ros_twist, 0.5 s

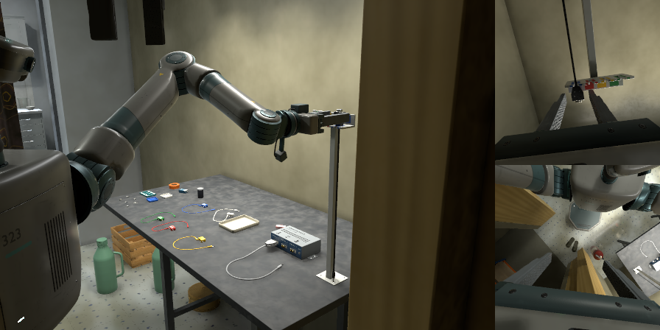R 354 -78 737, 0 0 -100, 0 100 0, 128. L 627 604 548, 69 73 0, -73 69 0, 56. Base. Camera 557 -544 703, -15 96 -25, 99 15 -2

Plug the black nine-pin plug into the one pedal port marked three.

right_twist: {linear: {x: 0.000, y: 0.000, z: 0.000}, angular: {x: 0.00, y: 0.00, z: 0.00}}
right_gripper: {position: 0.128}
left_twist: {linear: {x: 0.012, y: 0.012, z: 0.000}, angular: {x: 0.00, y: 0.00, z: 0.00}}
left_gripper: {position: 0.056}
cmd_vel: {linear: {x: 0.000, y: 0.000}, angular: {z: 0.000}}
